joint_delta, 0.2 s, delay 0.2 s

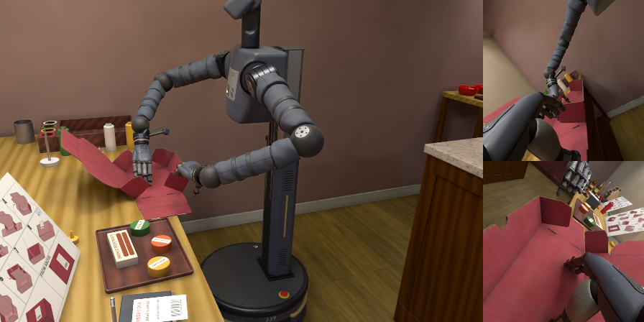R joints 70 32 -104 93 94 -33 -37, 461 -22 795, 1 3 -100, 4 100 3, 96, tips 15 -11 122, 21 106 124, 4 107 125, -13 107 121, -28 104 102. L joints -21 72 -15 114 145 -43 -105, 330 220 867, 13 -54 -83, -21 80 -55, 73, tips 15 -3 124, 22 -90 125, 4 -91 125, -12 -91 122, -27 -93 108. Torso joints 715. Base. Camera 554 1522 1480, -28 -89 -37, -96 29 2

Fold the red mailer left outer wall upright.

R496491492485497493504492t501504501i500500500m499494503r500500500l501500500 L383295653372507303371523t500515499i499485499m500484500r500486500l500492496 T499 B500500500
